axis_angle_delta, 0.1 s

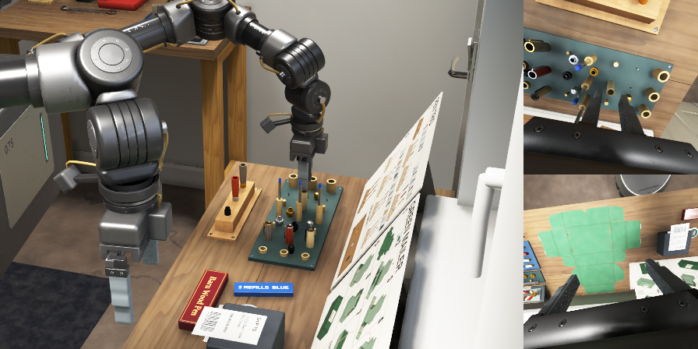R 458 -425 383, 0 0 -100, 0 100 0, 110. L 597 366 86, 0 0 -100, 12 99 0, 28. Base. Camera 726 -1231 1022, -12 86 -50, 99 14 1

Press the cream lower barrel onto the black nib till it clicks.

right position: 0.0 0.0 0.0
left position: 0.0 0.0 0.0
base: 0.0 0.0 0.0
